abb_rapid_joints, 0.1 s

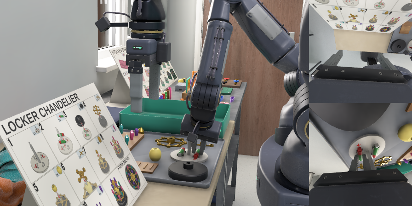R joints -19 49 6 123 -73 58 3, 362 -165 35, 14 -50 -85, 99 1 16, 13. L joints -1 6 0 99 -21 76 7, 400 280 281, 0 0 -100, 0 -100 0, 110. Torso joints 514. Base. Camera 167 1071 461, 26 -94 -22, -96 -27 2
T_ROB_R: MoveAbsJ [-19.4,49.2,6.3,123.2,-72.6,57.5,3.2], vmax, fine, tool0;
T_ROB_R: g_MoveTo 12.9;
T_ROB_L: MoveAbsJ [-1.3,6.5,0.2,99.1,-20.7,75.9,6.8], vmax, fine, tool0;
T_ROB_L: g_MoveTo 110.0;
Set_torso [513.7];
Set_base [0.0,0.0,0.0];

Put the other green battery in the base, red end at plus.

T_ROB_R: MoveAbsJ [-19.5,48.9,6.3,123.6,-72.8,57.4,3.6], vmax, fine, tool0;
T_ROB_R: g_MoveTo 27.9;
T_ROB_L: MoveAbsJ [-1.3,6.4,0.2,99.1,-20.7,76.0,6.8], vmax, fine, tool0;
Set_base [-0.1,-0.1,0.0];
